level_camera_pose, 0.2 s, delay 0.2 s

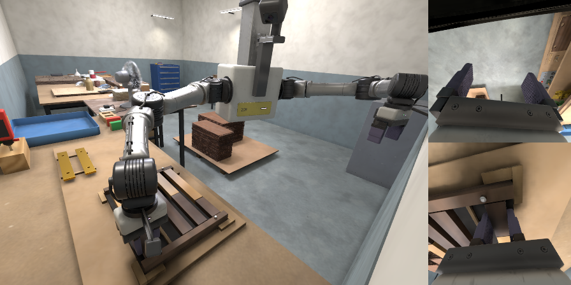R -139 395 309, 0 100 0, -76 0 -65, 29. L 602 227 615, 0 100 0, -92 0 -39, 94. Base. Camera 436, 2 41 91, 100 -5 0
R465599327500600500424500435029 L651557404500600500408500461094 B500500500

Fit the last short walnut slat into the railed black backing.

R465599327500600500424500435044
